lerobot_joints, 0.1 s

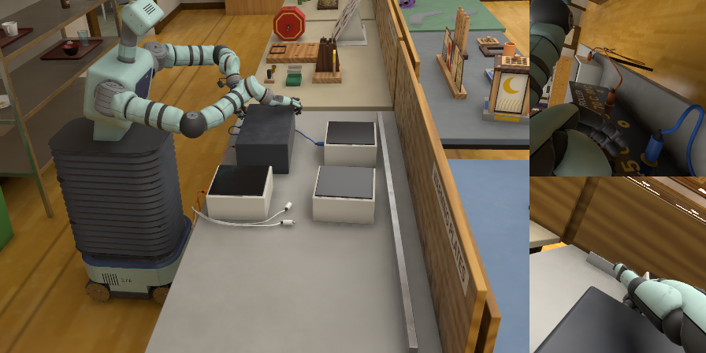R joints 89 31 -55 78 52 -75 97, 721 16 90, 25 30 -92, 97 -7 24, 0, tips 54 81 67, 19 66 88, 4 71 93. L joints 83 54 -54 115 90 -67 -4, 539 24 91, 44 -3 -90, 5 100 -1, 29, tips 13 -19 104, 20 -60 106, 5 -61 105. Torso joints 113. Base. Camera 922 -1834 934, -14 85 -51, 99 13 -6
{"right_j1.pos": 88.8, "right_j2.pos": 30.7, "right_j3.pos": -55.3, "right_j4.pos": 78.2, "right_j5.pos": 52.0, "right_j6.pos": -75.0, "right_j7.pos": 97.3, "right_grip.pos": 0, "right_thumb_x.pos": 54.2, "right_thumb_y.pos": 80.8, "right_thumb_z.pos": 66.6, "right_index_x.pos": 19.0, "right_index_y.pos": 66.1, "right_index_z.pos": 87.9, "right_middle_x.pos": 4.2, "right_middle_y.pos": 70.6, "right_middle_z.pos": 93.1, "left_j1.pos": 83.0, "left_j2.pos": 53.6, "left_j3.pos": -54.4, "left_j4.pos": 114.9, "left_j5.pos": 90.5, "left_j6.pos": -67.0, "left_j7.pos": -4.3, "left_grip.pos": 36, "left_thumb_x.pos": 12.8, "left_thumb_y.pos": -18.6, "left_thumb_z.pos": 104.3, "left_index_x.pos": 19.8, "left_index_y.pos": -60.4, "left_index_z.pos": 105.7, "left_middle_x.pos": 5.2, "left_middle_y.pos": -60.5, "left_middle_z.pos": 105.4, "t1.pos": 113.1, "forward.pos": 0.0, "left.pos": 0.0, "turn_left.pos": 0.0}

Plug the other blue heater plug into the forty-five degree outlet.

{"right_j1.pos": 88.8, "right_j2.pos": 30.8, "right_j3.pos": -55.3, "right_j4.pos": 78.2, "right_j5.pos": 51.9, "right_j6.pos": -75.0, "right_j7.pos": 97.3, "right_grip.pos": 0, "right_thumb_x.pos": 54.3, "right_thumb_y.pos": 80.7, "right_thumb_z.pos": 66.6, "right_index_x.pos": 19.4, "right_index_y.pos": 66.2, "right_index_z.pos": 87.9, "right_middle_x.pos": 4.5, "right_middle_y.pos": 70.4, "right_middle_z.pos": 93.2, "left_j1.pos": 83.0, "left_j2.pos": 53.4, "left_j3.pos": -54.6, "left_j4.pos": 114.5, "left_j5.pos": 91.0, "left_j6.pos": -66.9, "left_j7.pos": -4.5, "left_grip.pos": 36, "left_thumb_x.pos": 12.6, "left_thumb_y.pos": -18.6, "left_thumb_z.pos": 104.3, "left_index_x.pos": 19.8, "left_index_y.pos": -59.4, "left_index_z.pos": 105.7, "left_middle_x.pos": 5.3, "left_middle_y.pos": -60.6, "left_middle_z.pos": 105.5, "t1.pos": 113.1, "forward.pos": -0.1, "left.pos": 0.0, "turn_left.pos": 0.0}
